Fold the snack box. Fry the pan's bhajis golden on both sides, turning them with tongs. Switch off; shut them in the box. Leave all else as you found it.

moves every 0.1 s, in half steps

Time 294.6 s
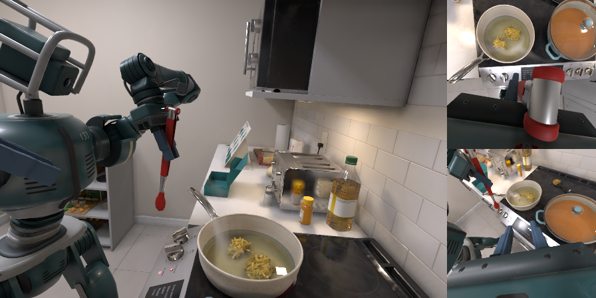C514 R450529313554561558573500432036e355528265 L473542379540591486467500406013e466501459

hold
hold
hold
hold
hold
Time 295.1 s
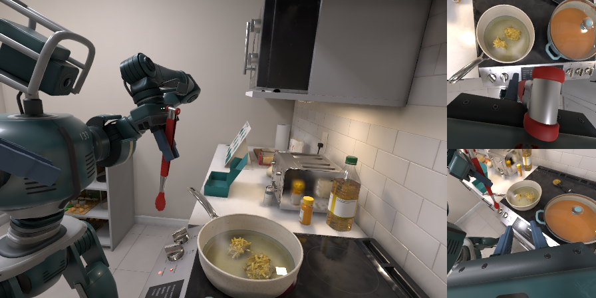C514 R450529313554561558573500432036e355528265 L473542379540591486467500406013e466501459

hold
hold
hold
hold
hold
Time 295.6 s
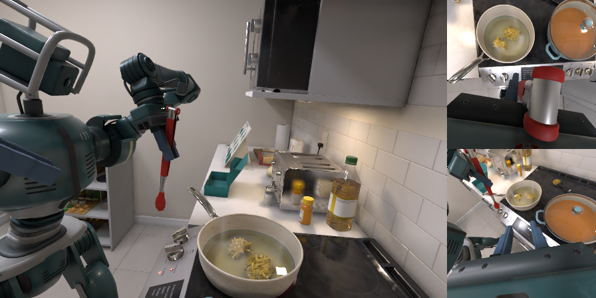C514 R450529313554561558573500432036e355528265 L473542379540591486467500406013e466501459

hold
hold
hold
hold
hold
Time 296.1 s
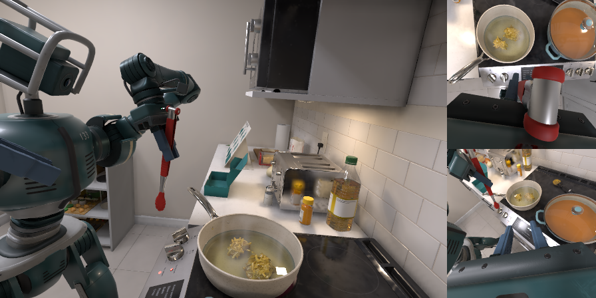C514 R450529313554561558573500432036e355528265 L473542379540591486467500406013e466501459

hold
hold
hold
hold
hold
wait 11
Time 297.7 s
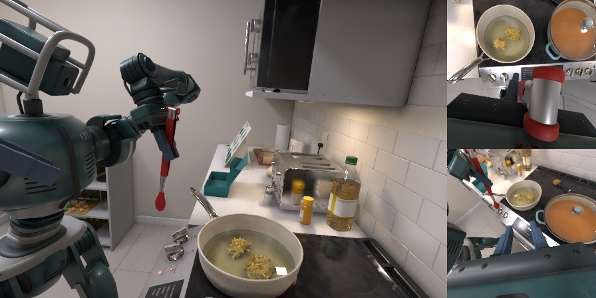C514 R450529313554561558573500432036e355528265 L473542379540591486467500406013e466501459

hold
hold
hold
hold
hold
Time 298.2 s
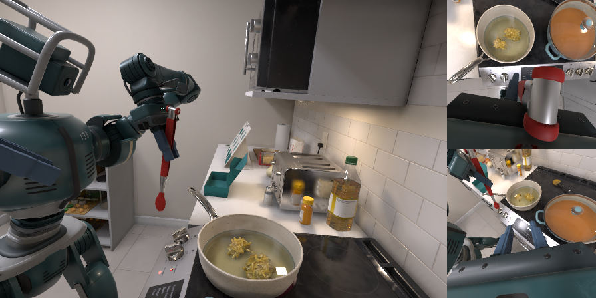C514 R450529313554561558573500432036e355528265 L473542379540591486467500406013e466501459

hold
hold
hold
hold
hold
